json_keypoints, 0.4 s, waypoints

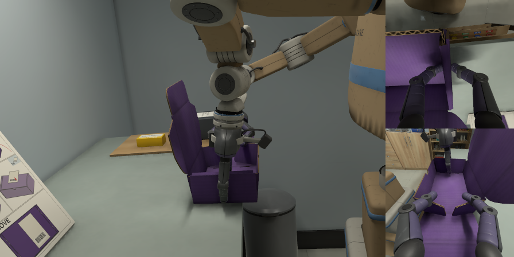R 408 -83 69, -14 93 -34, 99 15 0, 50, tips 0 -34 146, 0 33 146. L 375 127 22, 14 3 -99, -14 99 1, 11, tips 0 9 145, 0 -18 146. Base. Camera 175 809 344, 34 -91 -24, -94 -32 -11
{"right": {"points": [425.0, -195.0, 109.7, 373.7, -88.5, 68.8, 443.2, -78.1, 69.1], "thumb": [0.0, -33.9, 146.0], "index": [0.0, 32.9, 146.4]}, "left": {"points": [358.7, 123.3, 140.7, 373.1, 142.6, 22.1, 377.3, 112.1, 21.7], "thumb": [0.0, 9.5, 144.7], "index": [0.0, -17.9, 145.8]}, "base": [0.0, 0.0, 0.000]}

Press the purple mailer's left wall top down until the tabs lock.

{"right": {"points": [424.8, -195.2, 99.5, 374.1, -88.8, 58.3, 442.8, -78.6, 58.5], "thumb": [0.0, -33.4, 146.6], "index": [0.0, 32.8, 146.4]}, "left": {"points": [358.4, 123.5, 140.9, 373.5, 137.4, 22.2, 376.2, 117.6, 22.0], "thumb": [0.0, 5.0, 143.5], "index": [0.0, -10.0, 143.7]}}
